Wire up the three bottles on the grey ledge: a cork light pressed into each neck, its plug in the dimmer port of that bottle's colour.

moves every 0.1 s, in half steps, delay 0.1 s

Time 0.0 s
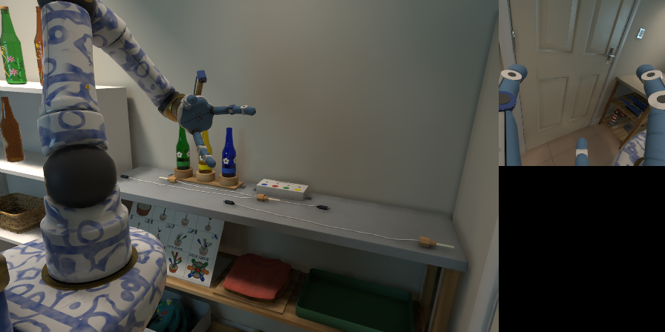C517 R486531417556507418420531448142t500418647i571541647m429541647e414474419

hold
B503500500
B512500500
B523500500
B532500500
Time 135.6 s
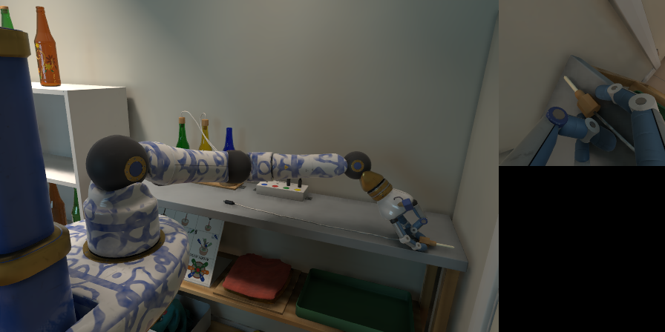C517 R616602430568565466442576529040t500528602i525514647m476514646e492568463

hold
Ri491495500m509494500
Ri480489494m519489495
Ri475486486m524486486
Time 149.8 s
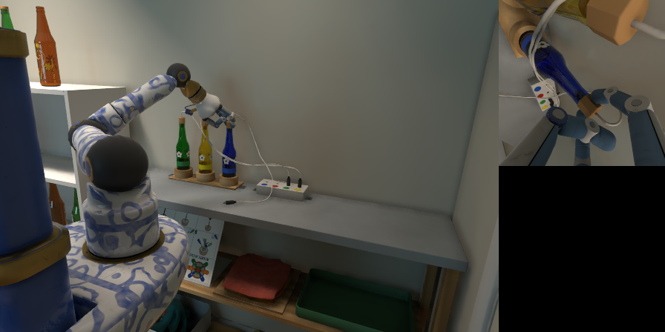C517 R486553537560570539559429538030t500528602i518512644m484511644e391551471

hold
Ri504502500m496503499
Ri507504500m486508499
Ri509505499m487507497
Rm485507498
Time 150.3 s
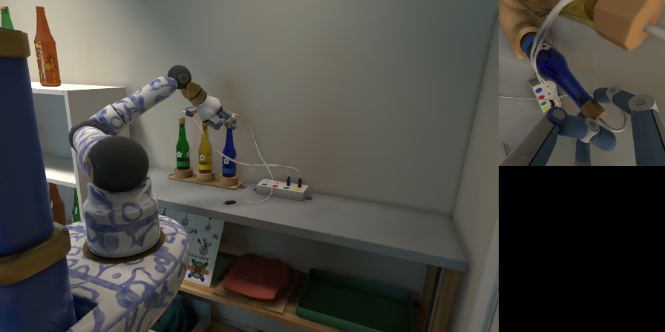C517 R486555538560571538559429538038t500528602i522514644m478515643e391551471

Ri500499501m499499502
Ri496497502m505496504
Ri495496502m508495504
Rm507496502
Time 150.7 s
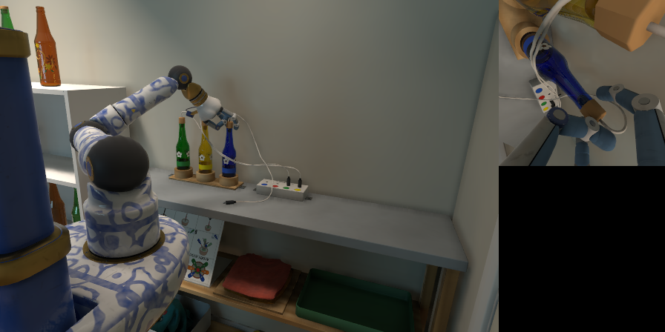C517 R486555538560571538560430539042t500528602i524515645m473516645e391551471

Ri498498501m504497501
Rm502498501
hold
hold
R495490496
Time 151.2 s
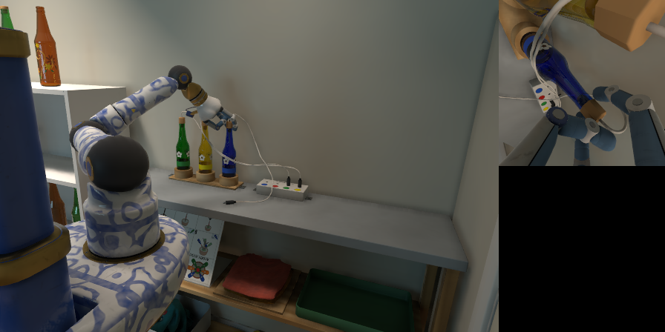C517 R486555538560571538560430539036t500528602i521512647m478512646e391551471

R488478490
R474458480e486484491
R465446469501500502500e478478484
R475464448506500508500e471480479
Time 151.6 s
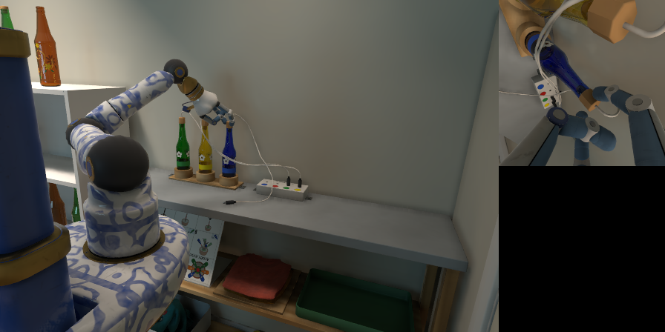C517 R483549535559571538560430538036t500528602i521512647m478512647e390549470

R494494433517498518500e474482480
R511520440524498533500e486464487
R523534454525498543500e507444501
R530540463523498551500e533432516
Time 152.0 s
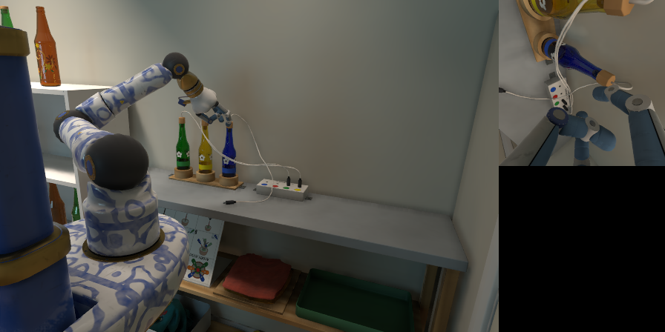C517 R481549523546574548571436530035t500528602i521512647m479512647e385544466

R536544465520500555500e554424526
R537548467512500557500e576426532
R538550464506500558500
R541552462499502557500
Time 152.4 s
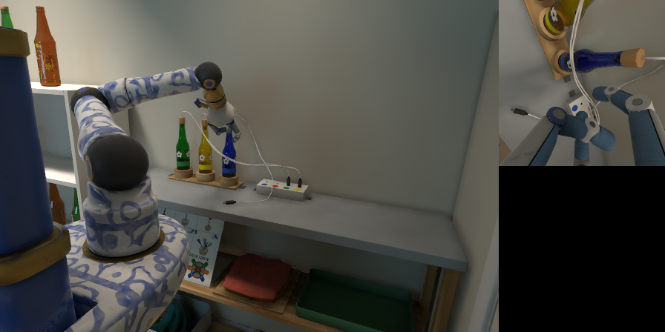C517 R487559516515580559591466524036t500528602i521512647m479512647e395529471

R543554461494504557500e623422519
R542556464489504556500e632412502
R541554462483504557500e641422493
R538552464476504553500e639456494
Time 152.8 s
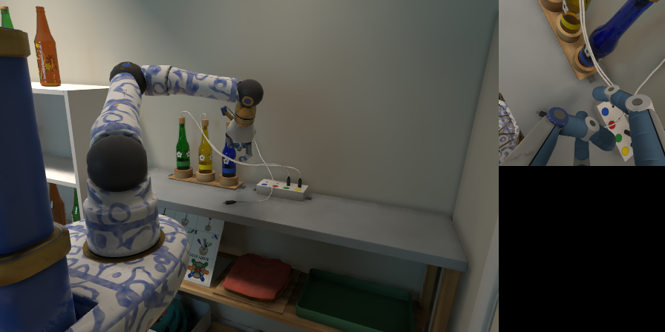C517 R496572507478581554597512522035t500528602i521512647m479512647e428509475

R537550467471504552500e638478491
R531548470464502548500e628492484
R528544472462502543500e619502480
R523540474457500539500e604518483
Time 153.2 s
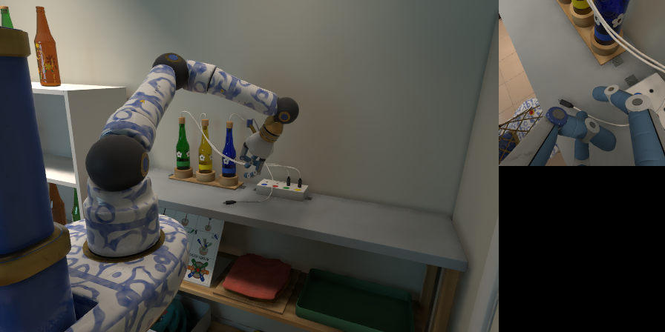C517 R501582500450579535586549512035t500528602i521512647m479512647e455506472

R518538479454500533500e592528485
R512540480455500526500e573532488
R508540480462498518500e554532492
R499534485478498509500e531520495
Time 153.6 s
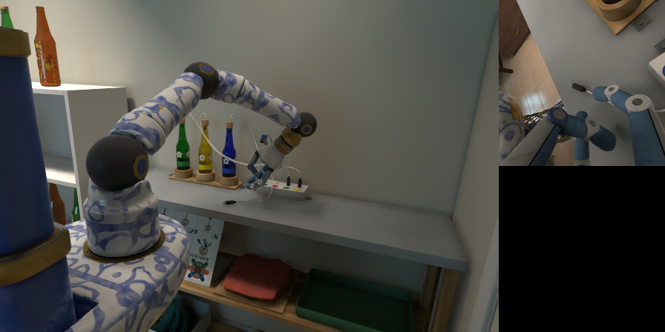C517 R504589496435575513575566496035t500528602i521512647m479512647e469511470

R494526492490500503500e510504497
R491514496
hold
hold
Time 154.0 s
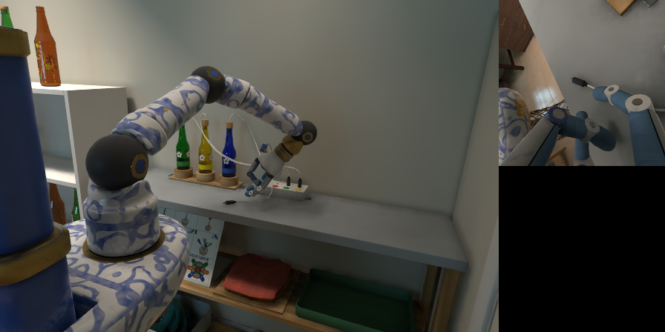C517 R503594494433574507573567491035t500528602i521512647m479512647e473514469

hold
Ri497498500m503498500
hold
hold
hold
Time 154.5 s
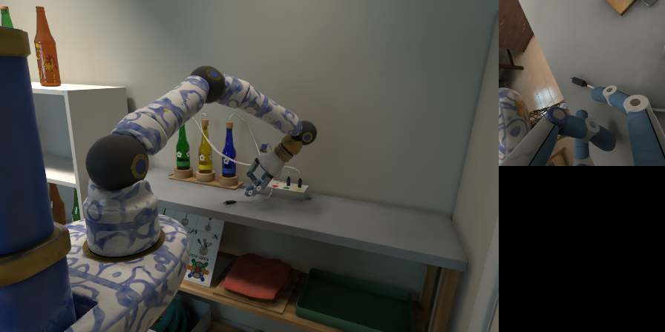C517 R503594494433574507574567491032t500528602i519511647m481511647e473514469

Rm501500500
hold
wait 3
R490508503501496502500
R480518504501492502500
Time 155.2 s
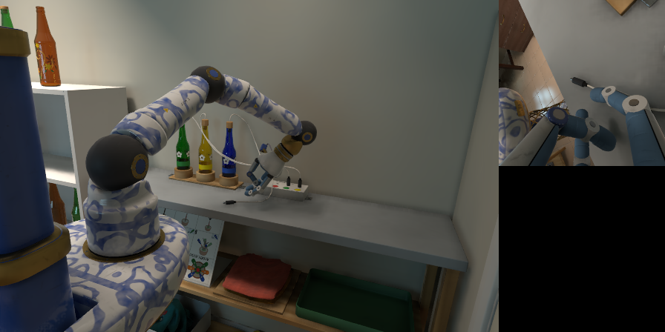C517 R503594494433574507574567491031t500528602i518510647m482511647e473514469

R464528505501486502500
R455536506502484504500
R464536505500488504500
R480534504499494503500
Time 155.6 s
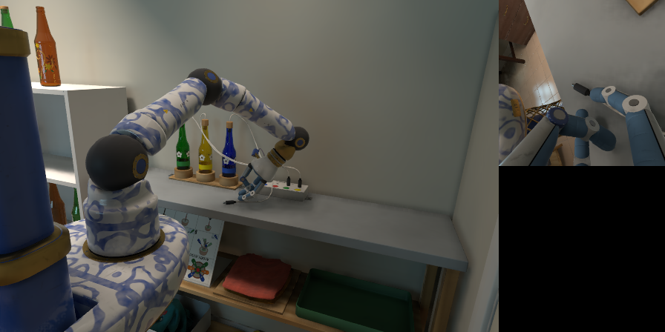C517 R496599495431573502573569499031t500528602i518510647m482511647e470516472

R491528500
R496522500
R497514499i500503501m499503501
Ri501508502m498508503
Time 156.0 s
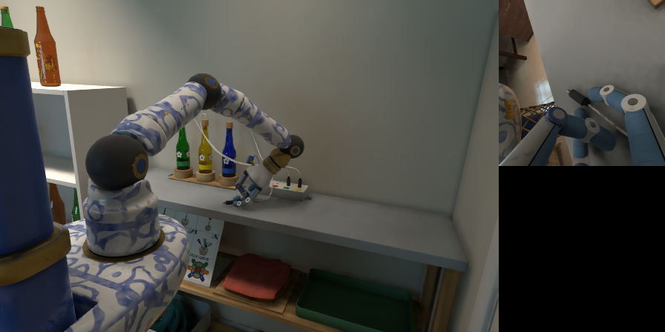C517 R494605495430572500572570500027t500528602i518506645m483506645e470519473

Ri502514503m496514504
Ri503519504m494519505
Ri490508503m509507503
R498512501500500500500i478498494m521498495
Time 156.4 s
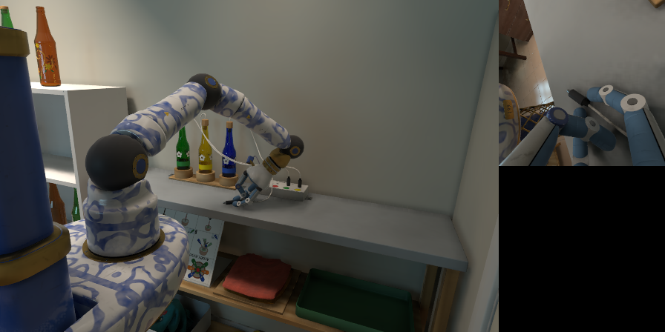C517 R493605495430572500572570501027t500528602i517507645m483507645e470518473

Ri477499493m523498493
Ri486501496m515501496
Ri490506498m511505498
Ri491507499m510506498
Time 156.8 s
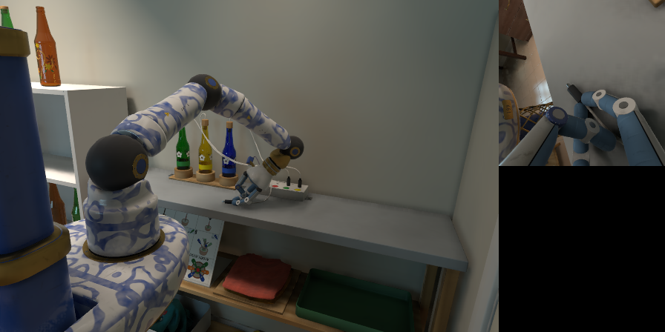C517 R493605495430572500572570501015t500528602i508503645m492503645e470519473

Ri492507499m509506498
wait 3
Ri485494489m515494488
Ri484493488
Ri485494489
Ri486498491m514498491
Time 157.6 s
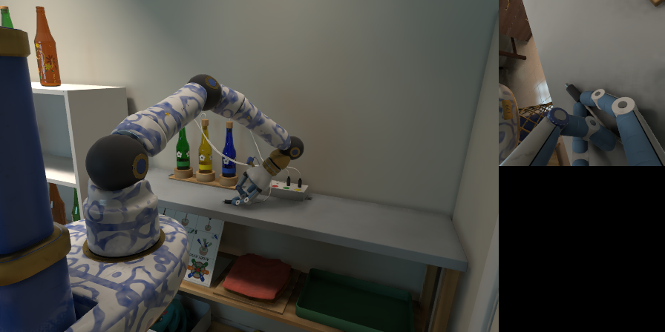C517 R493606495430572500572570501014t500528602i508500644m492500643e470519473

hold
R500498500i486498491m513499491
hold
hold
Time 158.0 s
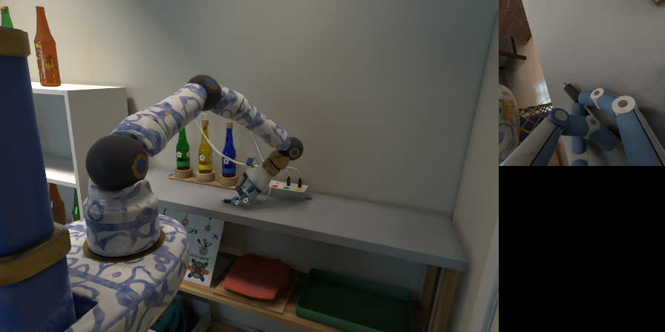C517 R493606495430572500572570501014t500528602i508499643m492499642e470519473

hold
R505488502502500499500
R511476503505498497500
R516468509518498495500
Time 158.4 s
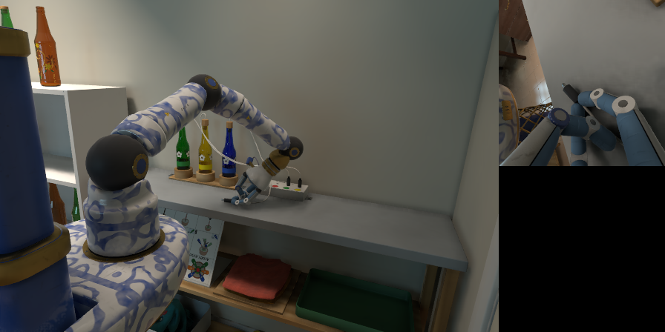C517 R493605495431572500572569501014t500528602i508499642m491499641e470519473

R520466517532496492500e501468484
R523470517544494488500e497462481
R521476518547492482500
R522478520549492476500
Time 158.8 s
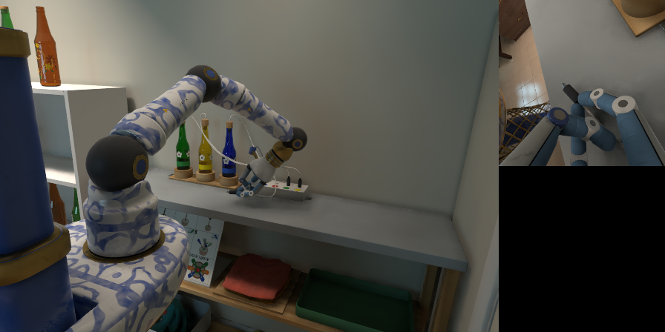C517 R498599498435575513576563517014t500528602i508499642m491499641e470512470

R521480523547492473500
R524482524543490470500
R524482524541490467500
R523482526538490464500e478466484
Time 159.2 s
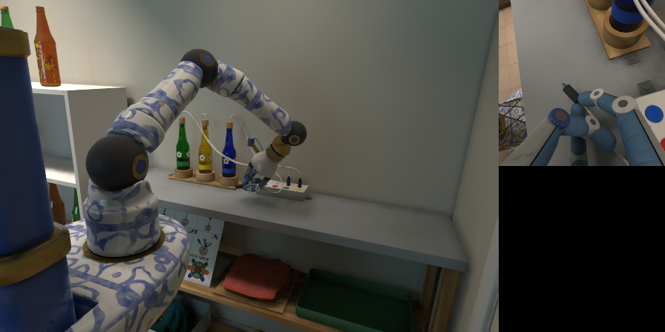C517 R503595504447577535583538540014t500528602i508499642m491499641e468503465

R523482526534490462500
R522482529532488458500
R523482526531490456500
R523484526528490454500
